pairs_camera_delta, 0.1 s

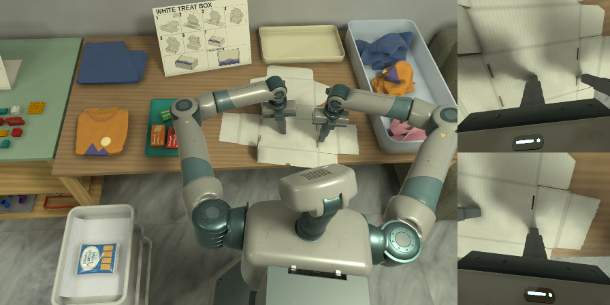R 383 -58 1449, -1 53 85, 99 10 -5, 0. L 230 -92 1482, 24 54 81, 96 -3 -26, 0. Base. Camera 1981, 1 -53 -85

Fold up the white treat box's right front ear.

R: position x=+49 y=+35 z=-23 rotation rx=-0.4 ry=+0.6 rz=+0.2 grip=+1 | L: position x=+1 y=+4 z=+9 rotation rx=+0.2 ry=+0.2 rz=-0.3 | base forward=+0 left=+0 turn_left=+0.0
